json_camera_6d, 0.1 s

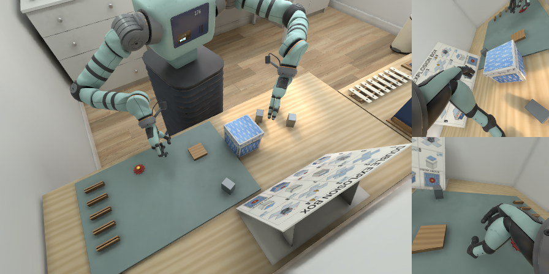R -139 47 807, 58 53 63, -10 80 -59, 22, tips 13 15 91, 14 63 91, 5 37 62. L 255 -117 798, 6 60 80, 36 -76 54, 81, tips 13 30 90, 18 -108 91, 3 -108 93. Base. Camera 740, -7 -59 -80
{"right": {"position": [-0.139, 0.047, 0.807], "rotation": [0.811, -0.278, -0.514, -0.097, 0.803, -0.588], "gripper": 0.022, "thumb": [0.013, 0.015, 0.091], "index": [0.014, 0.063, 0.091], "middle": [0.005, 0.037, 0.062]}, "left": {"position": [0.255, -0.117, 0.798], "rotation": [-0.932, -0.251, 0.260, 0.356, -0.762, 0.541], "gripper": 0.081, "thumb": [0.013, 0.030, 0.090], "index": [0.018, -0.108, 0.091], "middle": [0.003, -0.108, 0.093]}, "base": [0.000, 0.000, 0.000]}

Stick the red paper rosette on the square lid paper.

{"right": {"position": [-0.186, 0.063, 0.798], "rotation": [0.884, -0.042, -0.465, -0.259, 0.784, -0.564], "gripper": 0.020, "thumb": [0.013, 0.016, 0.090], "index": [0.013, 0.061, 0.091], "middle": [0.005, 0.037, 0.062]}, "left": {"position": [0.255, -0.117, 0.798], "rotation": [-0.932, -0.251, 0.260, 0.356, -0.762, 0.541], "gripper": 0.081, "thumb": [0.013, 0.030, 0.090], "index": [0.018, -0.108, 0.092], "middle": [0.003, -0.108, 0.093]}, "base": [0.000, 0.000, 0.000]}
